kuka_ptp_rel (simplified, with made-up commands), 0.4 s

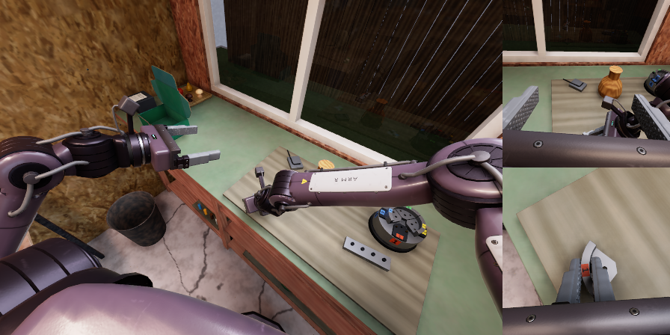R joints 96 -5 -127 87 -30 -19 -42, 494 161 38, 42 39 -82, 68 -73 0, 12. L joints -34 44 61 144 -59 8 -100, 421 272 337, 79 -53 -31, -55 -84 4, 110. Torso joints 768. Base. Camera 128 32 638, 63 25 -74, 37 -93 0

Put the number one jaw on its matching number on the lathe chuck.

R: PTP_REL {A1 0.38, A2 0.33, A3 0.20, A4 0.37, A5 -0.17, A6 0.16, A7 0.03}
R: GRIP(0.1)
